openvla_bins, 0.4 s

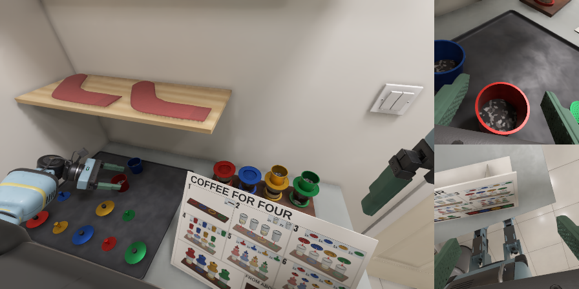R 255 92 211, 0 76 64, 92 25 -30, 110. L -387 131 699, 84 24 49, 25 62 -74, 83. Base. Head 15 40. Camera 620, 0 -77 -64

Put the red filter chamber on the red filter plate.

128 128 128 128 128 128 255 128 137 136 128 128 128 193 128 128 128 128 128
